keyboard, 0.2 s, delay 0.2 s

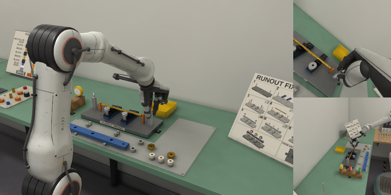R 16 580 1098, 1 100 4, 42 -4 91, 11, tips 21 49 177, 35 81 178, 9 83 178, -14 61 80, -31 60 72. Base. Camera 651, 0 42 91, 100 0 0

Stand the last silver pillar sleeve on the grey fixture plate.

> z2 thumb -1 -8 2 index 1 6 1 middle 0 5 1
